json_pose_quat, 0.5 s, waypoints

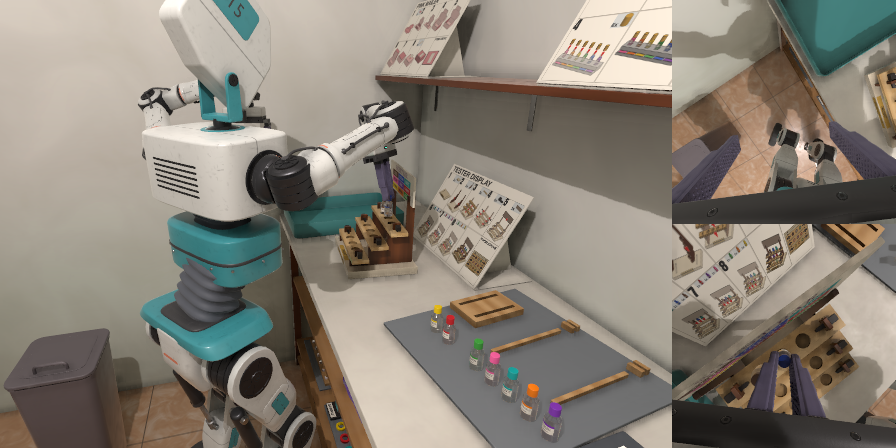R 561 -151 1012, 1 -26 -97, -100 -3 0, 16. L 351 266 1116, 0 0 -100, 51 -86 0, 128. Base. Camera -528 -825 1407, 72 59 -36, 63 -78 -1
{"right": {"position": [0.561, -0.151, 1.012], "rotation": [0.092, 0.713, -0.689, 0.092], "gripper": 0.016}, "left": {"position": [0.351, 0.266, 1.116], "rotation": [0.000, 0.965, 0.262, 0.001], "gripper": 0.128}, "base": [0.000, 0.000, 0.000]}

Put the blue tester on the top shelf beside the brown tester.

{"right": {"position": [0.561, -0.152, 1.006], "rotation": [0.091, 0.713, -0.689, 0.093], "gripper": 0.000}}
